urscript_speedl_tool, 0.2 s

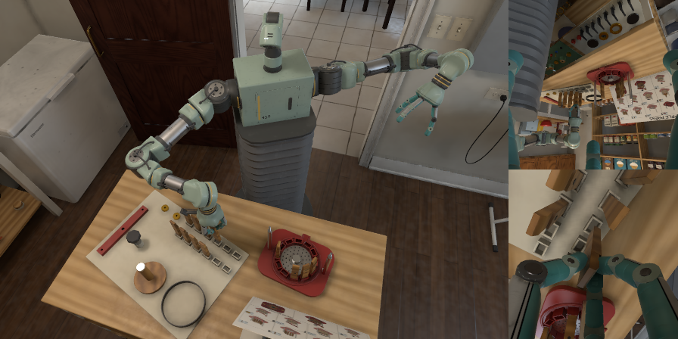R -194 1125 544, 0 100 0, 54 0 84, 6, tips 0 -15 147, 7 6 144, -7 6 144. L 538 916 864, -49 82 -31, 81 29 -51, 142, tips 0 82 147, 71 -41 147, -71 -41 147. Base. Camera 1279, -3 81 58, 100 4 0

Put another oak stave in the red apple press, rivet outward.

speedl(in_tool([-0.113, -0.005, -0.158, -0.04, 0.01, -1.71]), a=5) # right
rq_move(255) # right
set_thumb([0.000, -0.007, 0.010]) # right
set_index([-0.020, 0.017, -0.005]) # right
set_middle([0.024, 0.007, -0.005]) # right
speedl(in_tool([0.000, -0.002, 0.000, 0.00, 0.00, 0.00]), a=5) # left
rq_move(0) # left
set_thumb([0.000, 0.000, 0.000]) # left
set_index([0.000, 0.000, 0.000]) # left
set_middle([0.000, 0.000, 0.000]) # left
set_base([0.000, 0.000, 0.00])
